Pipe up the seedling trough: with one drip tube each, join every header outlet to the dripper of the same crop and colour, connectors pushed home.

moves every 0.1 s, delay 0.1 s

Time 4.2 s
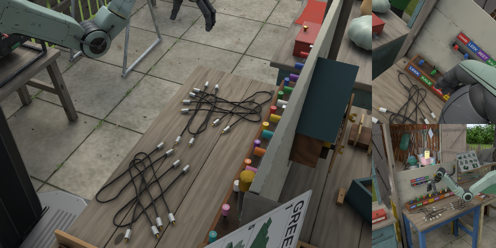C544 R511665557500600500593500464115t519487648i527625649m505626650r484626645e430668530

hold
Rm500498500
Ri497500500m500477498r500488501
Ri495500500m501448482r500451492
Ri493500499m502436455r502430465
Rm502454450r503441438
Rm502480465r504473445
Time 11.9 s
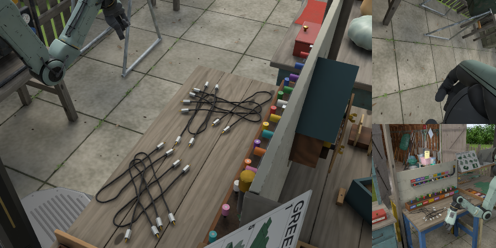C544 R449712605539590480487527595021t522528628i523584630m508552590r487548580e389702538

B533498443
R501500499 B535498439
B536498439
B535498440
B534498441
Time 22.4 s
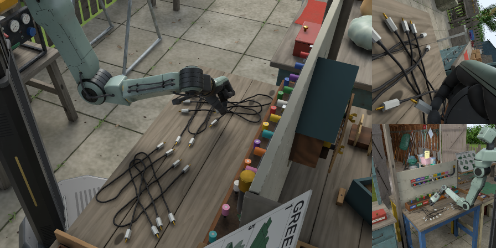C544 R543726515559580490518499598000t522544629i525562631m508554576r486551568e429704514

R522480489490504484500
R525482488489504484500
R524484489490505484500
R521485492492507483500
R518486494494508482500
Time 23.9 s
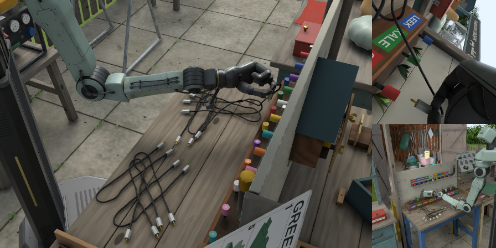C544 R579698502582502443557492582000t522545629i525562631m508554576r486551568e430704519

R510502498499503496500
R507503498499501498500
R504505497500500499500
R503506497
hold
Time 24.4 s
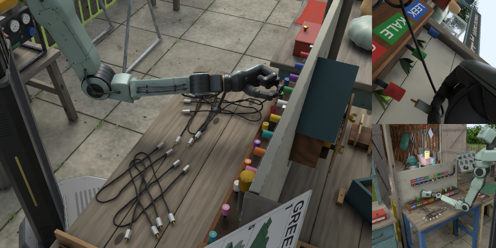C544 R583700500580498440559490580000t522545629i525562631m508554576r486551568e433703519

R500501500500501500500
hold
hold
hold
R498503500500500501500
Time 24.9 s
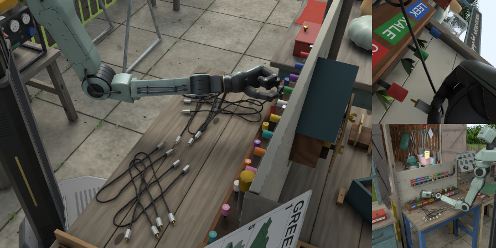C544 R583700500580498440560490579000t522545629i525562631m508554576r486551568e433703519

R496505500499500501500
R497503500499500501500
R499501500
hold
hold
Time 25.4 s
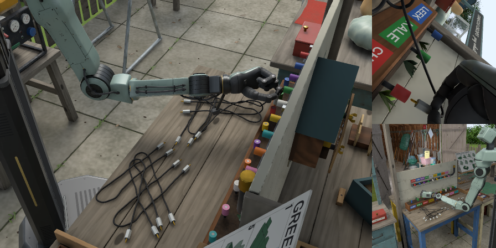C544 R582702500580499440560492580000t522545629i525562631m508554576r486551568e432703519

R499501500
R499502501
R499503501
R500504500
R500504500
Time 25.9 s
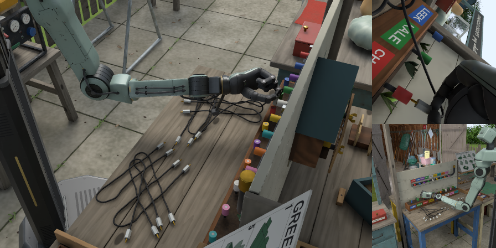C544 R581703501580499440560492580000t522545629i525562631m508554576r486551568e432703519

R500504500
R498505500
R497507501
R498509501
R498511501
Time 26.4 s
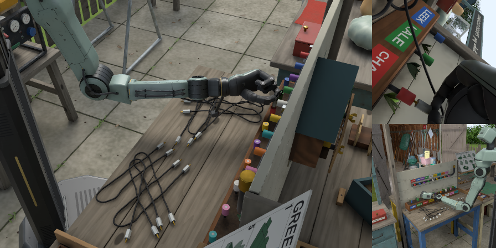C544 R581704501580498440560492579000t521545629i525562631m508554576r486551568e431703519

R499511501
R498513501t506530479i507472476
R498514501
R498516501
R499513501
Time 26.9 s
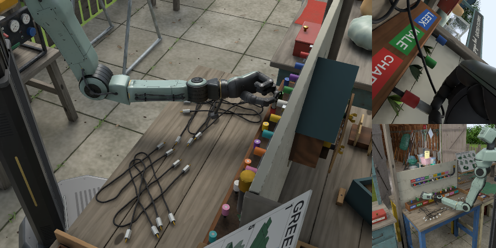C544 R580706501580498440560491580000t520546630i525563632m508554576r486551568e431703519

hold
hold
R500506501500500501500t507529479
R500501500500500500500t505520487i505481484m500500502r500499502
R500499500t503500496i501503495m500498507r500497507
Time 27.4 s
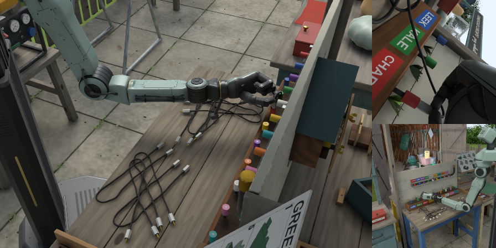C544 R580706501580497440560491580000t520545630i525563632m508554576r486551568e431704519

R499498501t502485499i498519498m500497510r500499509
R489498509500499500500t502482500i498522499m500499510r500500508
R477499518500496499500t500482502i497518502m500501508r500499506
R464499524499491500500t500493501i499506501m500501504r500499503
R457500524498486502500t500499500
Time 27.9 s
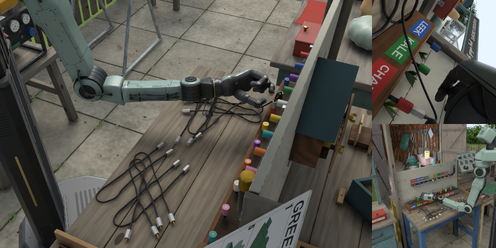C544 R571706508584497445554491584023t522527629i523585630m508553589r487548579e421706521

R458509512494484507500t500502500i500499500
R462518498490484511500
R468525491490485515500t500501500
R479527489492486518500
R489527489494487519500
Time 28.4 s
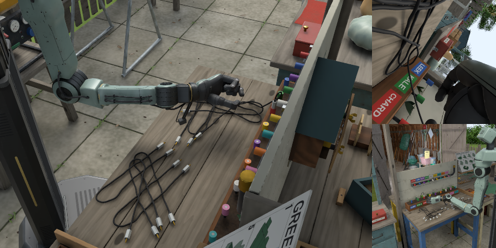C544 R552717509595512472527513595021t522529629i523584630m508553589r487548580e408708520

R495525490497490517500
R499520491499493513500
R501509495500497507500
R500503499
hold
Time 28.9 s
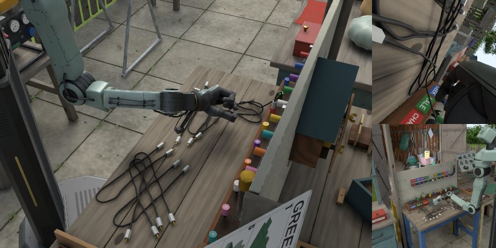C544 R551726507594529482513520597021t522529629i523584630m508553589r487548580e415707517

hold
R501498499
R501493499e501494500
R500486500e500485500
R499479500e500479500
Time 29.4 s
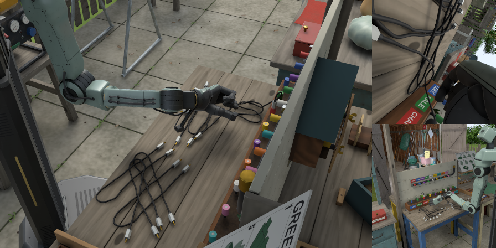C544 R551722507594529482513520597021t522529629i523584630m508553589r487548580e415704517

R499475500e501478500
R500475500e501479500
R501478500e501480500
R500482500e501480500
R500487500e500480500
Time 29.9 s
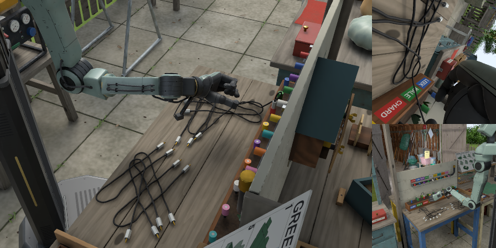C544 R551709507594529482513520597021t522529629i523584630m508553589r487548580e415692517

hold
hold
hold
hold
R500500500500499501500
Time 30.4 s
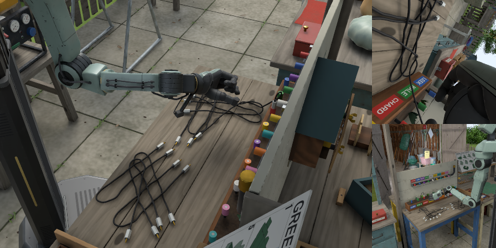C544 R551708507594529482513520597021t522529629i523584630m508553589r487548580e415690517

R501503501501496505500
R503507501502493509500
R503511500503490515500
R501514500504487520500
R498515499505485524500
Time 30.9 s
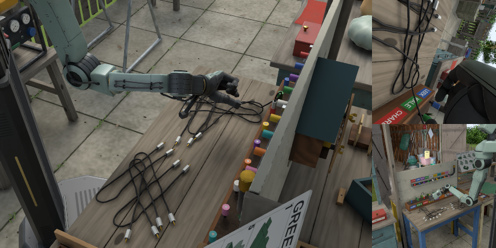C544 R552714508587549497494516598021t522529629i523584630m508553589r487548580e427687512

R495515498504484528500
R493514498503485529500
R491513498502487529500
R489511497500490528500
R489509497499492526500
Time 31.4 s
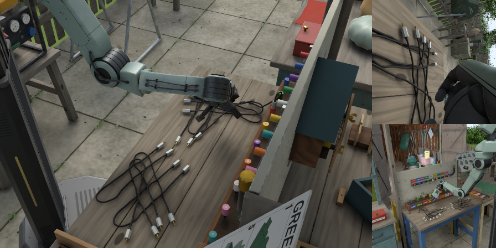C544 R545723507549585519465500594021t522529629i523584630m508553589r487548580e453674501

R488508498499493524500
R488508498497495523500
R488508497496496522500
R485510497494496521500
R481513496490496521500
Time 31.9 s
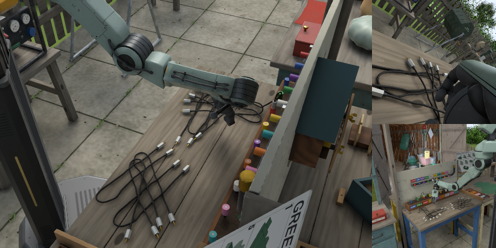C544 R536729505507598516458488590021t522529629i523584630m508553589r487548580e470659498

R483515498490497514500
R489514499493498501500
R493512500495499494500
R495507501497500493500
R496504501499500495500
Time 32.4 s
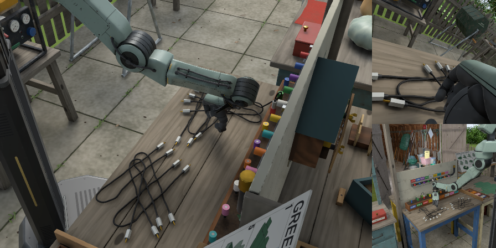C544 R530736504502600504456497590021t522529629i523584630m508553589r487548580e467664502

hold
hold
hold
hold
R495503498499498502500t500503500i500496500
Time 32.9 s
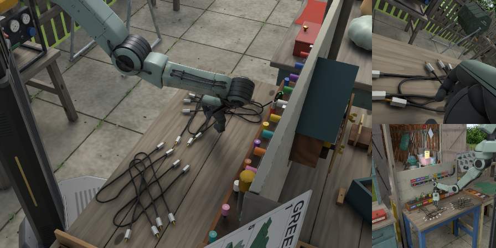C544 R530736504503600504456498590021t522529629i523584630m508553589r487548580e465665502

R491507495498495503500t500504500i501495500
R489508494497494504500t500504500i501495500
R489508494497494504500t500503500i501495500
R490508493498494504500i500495500
R490508494498495504500t500502500i500497500
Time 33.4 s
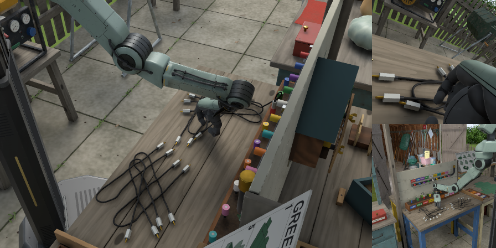C544 R524741501496600500447498585012t522534629i524577631m508553589r487548580e467663502

R494509496498497503500t500503500
R498510499t500503500
R500506500t500502498i501496498m500500499r500500499
R500502500t500500499i500499500m500500501r500500501
R502501498t500500499i500499500m500500501r500500501
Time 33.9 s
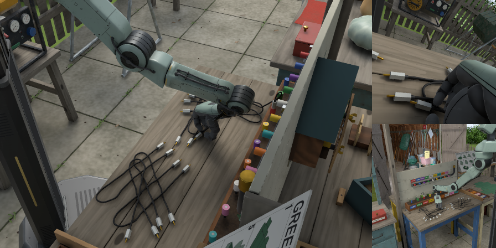C544 R522745500493600498445498583007t522537628i524573630m508552589r487549579e469662502

R503502497t500501501i500502501m500500501
R504503497t500501501
R504503497
R504503497
R502502498
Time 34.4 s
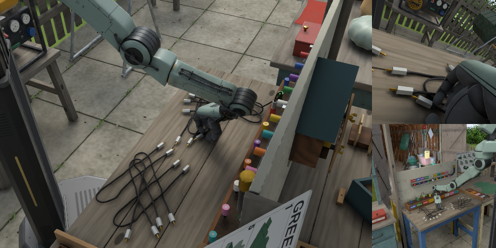C544 R524746498493600498445498583007t523538629i524575630m508552590r487549580e474656500

R501500499
hold
hold
R501501500t500503500i500497500
R501502500t500505500i500495500
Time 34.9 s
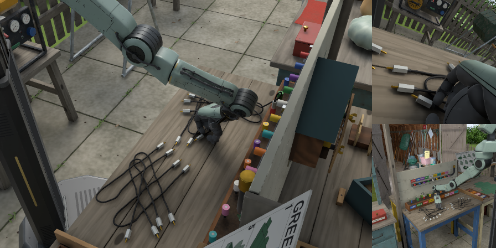C544 R524746498493600498445498583006t523538629i524575631m508552590r487549580e475655499

Ri500495500
Ri501495500
Rt500502500i501495500
Rt500503500i501495500
Rt499503500i500495500
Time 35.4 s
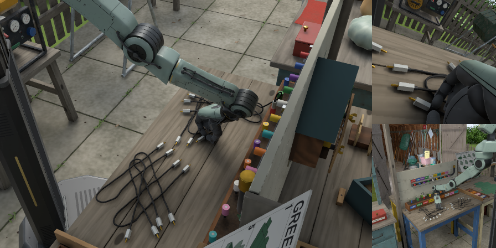C544 R525747498493600498445498583000t523543629i525567631m508552590r487549580e475655499

Rt499504500i500495500
Rt500500499i500499499
Rt501509495i502491495m500500498r500500498
Rt502516491i503485490m500499496r500500496
Ri503486492
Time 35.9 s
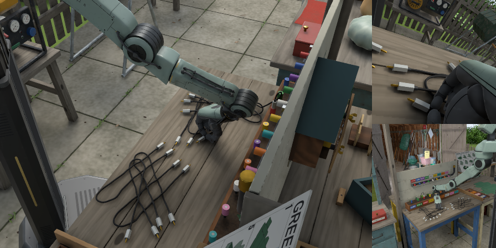C544 R525747498493600498445498583000t522546628i526563630m508552588r487549578e475655499

R500497500t501511494i501490494m500500496r500500496
R500493500t501508496i501492496m500500496r500500497
R499490500t501505498i501495498m500500496r500500497
R499488500t501503499i501497499m500501497r500501498
R500492500t501504498i501496498m500501500r500501500
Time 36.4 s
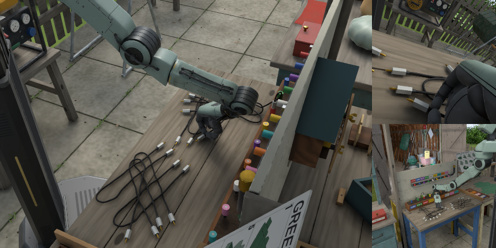C544 R524742498494600498445498583000t522546629i525564631m508552582r487549573e472658500

Rt501505497i501495497
Rt501506497
Ri501494497
R500498501t501507497i501493496m500500499r500500499
R504491501500501502500
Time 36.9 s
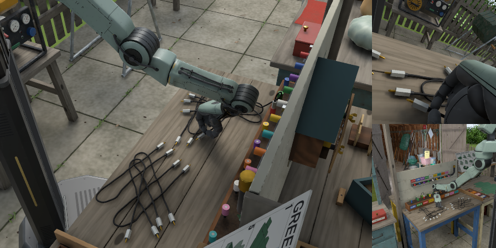C544 R525742498493600498445498583000t522546629i525563631m508553583r487550574e472659500

R507485502499504505500t501504498i501496498
R508483507496511509500m500500501r500500501
R505484513493518513500m500500502
R502485516490522516500t501505497i501495497
R500486518488524517500t501506497
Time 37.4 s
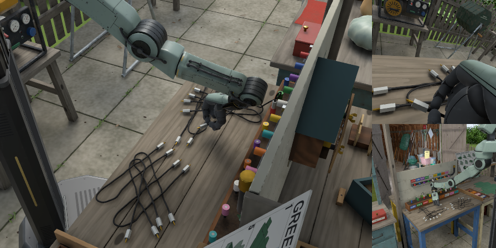C544 R527733502472596492468499595000t522546629i526564631m508553583r487550574e479650501

R499488517486525517500i501494496
R498489515484524516500i500495497
R500490512482524515500t501504498i500496498m500500501r500499501
R503491509480524513500
R508491507480525508500t501505498r500500502
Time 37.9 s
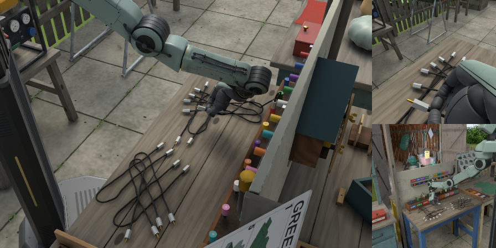C544 R525726510440579484510527596000t522546629i525564631m508553584r487549575e480650505

R511491505481526503500i501495497r500500501
R512490503484525498500t501506497i501494497
R512489501487523495500t501507497
R510487501489522494500i501493496r500500499
R509485501492522493500t502508496
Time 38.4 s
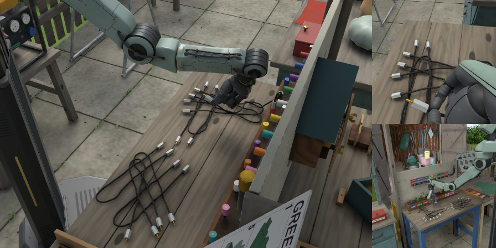C544 R532720512437577491552550569000t522546629i525564631m508553584r487549576e471661508

R507483502493523492500i502492495
R506480502494524492500t502509496m500500499
R505477503496526491500t502508496
R506476503498528492500t501505498i500495498
R507475504501531493500t501504498i500496498m500500501
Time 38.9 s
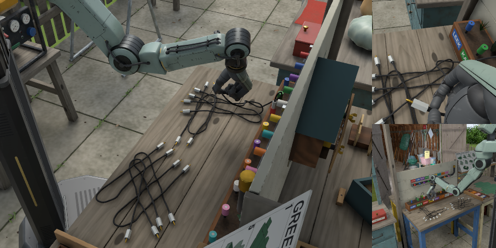C544 R536709514451586512585544530000t522546629i526564631m508553584r487549575e459671510

R510476505504532495500r500500501
R513479505506532497500t501505497i501495497
R516483504508532499500t501506497i501494496
R520486504510532501500
R521488504512531503500t501507497i501493496
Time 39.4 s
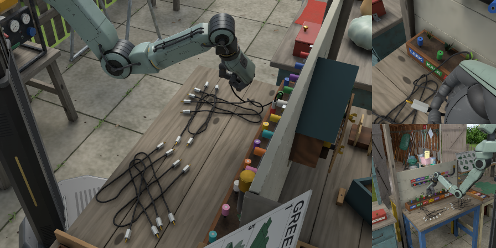C544 R545698518473584547589540479000t522546629i525564631m508553585r487549576e455674510

R521489504513531504500t502508496r500500499
R521489504514531506500i502492495
R520488505515530507500t502509496m500500499
R518488505516529507500i502491495
R518488505516528508500t501510495i501490494
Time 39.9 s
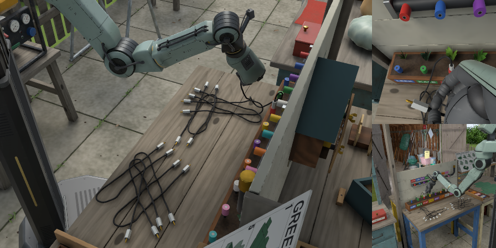C544 R557690522501565576561560448000t522546629i526564631m508553584r487549575e458672509

R518488506517527509500t502510495r500500499
R518487507518527510500t502511494
R518487507518526511500i502489493m500500499
R519486507518525512500t502512494
R519487507518525513500t503512493i503488492
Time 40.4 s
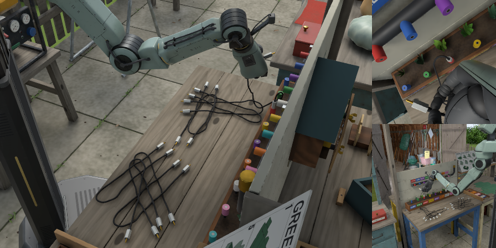C544 R569682526532540586519586452000t522547629i526564631m508553583r487549574e463668509

R520487507518524514500t502513493i501487492r500501499
R519488506517521513500i502487492m500500499
R518489505515519512500t503514492i503486491
R518493501511514510500t503515492i502485490r500500499
R518496496506508506500t503515491
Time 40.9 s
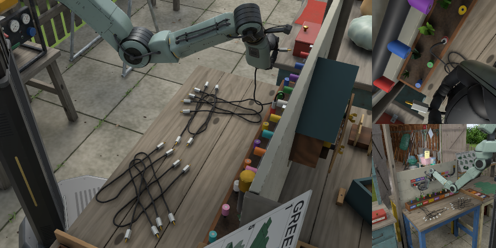C544 R581676528556527578483596479000t521547629i525564632m508553582r487550573e471661508

R512497495503503502500t504516491i504484490m500500499
R505499498i504483489r500500499
Rm500501497r500501498
Rt503515492i503485491m500500497r500501497
Rm500500497r500501497
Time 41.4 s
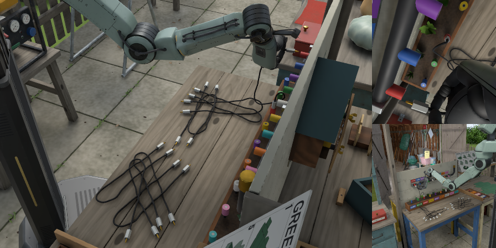C544 R584675527558525578481597482000t521547629i525564632m509553579r487551570e474658507

Ri503485490m500501497r500501497
R500500498
R500502494
R499503492
R499502495
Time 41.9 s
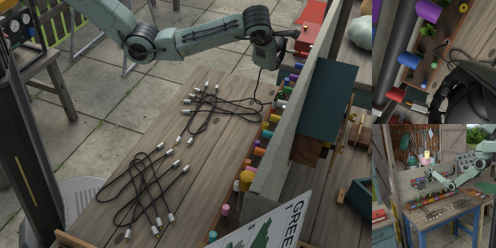C544 R584676525558525578481597482000t521547629i526564632m508554576r487552568e474658506

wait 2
R500500500
Rm500500499
hold
R501500500
R502501500
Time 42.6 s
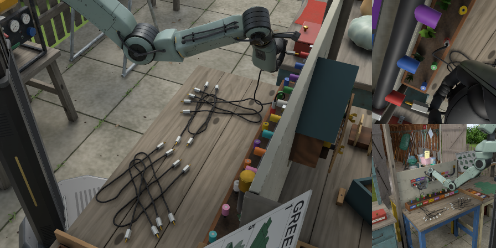C544 R584676524558525578481597482000t521547629i526564632m509554575r487552568e474658506

R503501499
R503500499
R504499498
R504498498
R505495497t503515491
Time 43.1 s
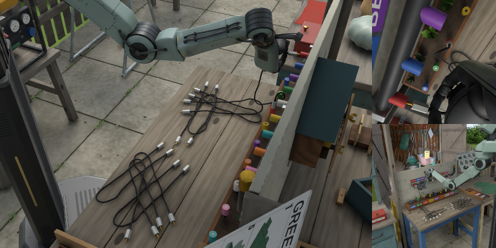C544 R586676524558526578481597482000t521547629i526564632m509554575r487552568e475657506

R506494496t504518489i503482487
R507496495t504521487i504479485
R509498494t505524484i505477482
R510499494t506526482i506474480
R511498493t507528480i507472478
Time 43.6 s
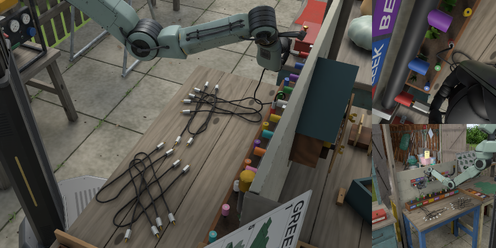C544 R588675524557526578481597482000t521547629i525564632m509554575r487552568e477654505

R512498491t507529479i507472477
R513499490
R513500491
R511501493500500500500
hold
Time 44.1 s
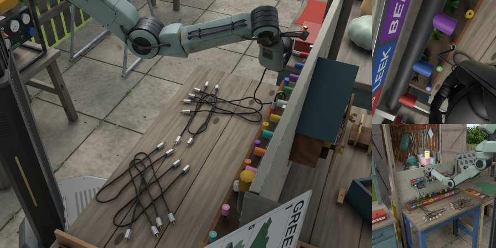C544 R589674522557526578481597482000t521547629i525565632m509554575r487552568e478652504

R510499494
R509499495t507527480i507473478m500500501
R504499498500500500500t504515491i503486488m500499504r500499503
R501499500t502493499i499509497m500497509r500499506
R500499501t501481498i497522498m499499508r500496509
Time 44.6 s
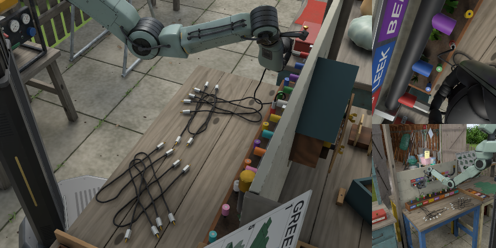C544 R588674523557526578481597482000t521547628i526567630m509553580r487551570e478654505

R497499497t502475502i497524500m499499509r500497508
R489496490499498500500t500482501i497516501m500501506r500499506
R482493482498497497500i499505500
R476493478495492491500t500499500
R472496478490486486500i500499500
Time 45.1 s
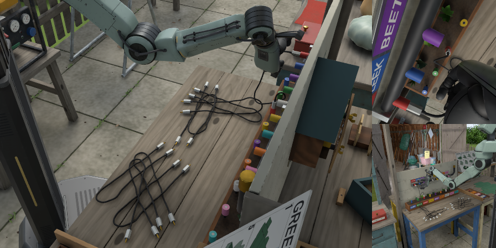C544 R581672516554526580488597477028t522524629i522589630m508553589r487548579e473658502

R471499485487482482500
R471503493485479481500
R472507500483477482500
R472510504483476483500
R472513507484475485500
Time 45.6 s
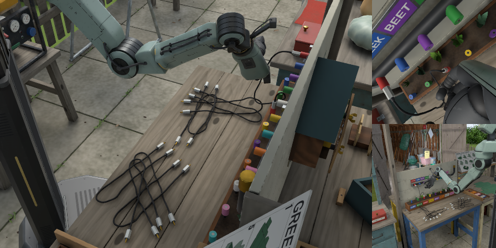C544 R564675513530537588534582454027t522524629i522588630m508553589r487549579e460669502

R473514508484474486500
R474513508483474486500
R475512508483473486500
R475512508484473487500
R476512507485473487500
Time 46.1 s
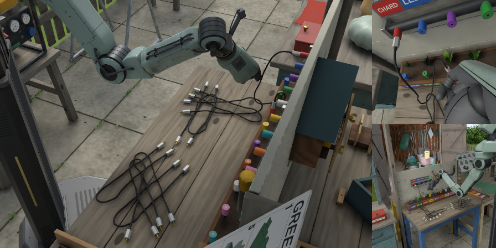C544 R548683516500561580575552460027t522524629i522588630m508553589r487549579e451676505

R478512506485472487500
R479513506485472488500
R479513506486472488500
R479515506486472488500
R480515506487471488500
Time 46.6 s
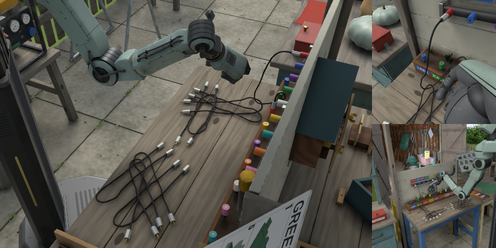C544 R535691519481583553597524497027t522524629i522588630m508553589r487549579e444680508

R480517506488470489500
R481518506489470490500
R481519506490469490500
R482521506491468491500
R482524507493468492500
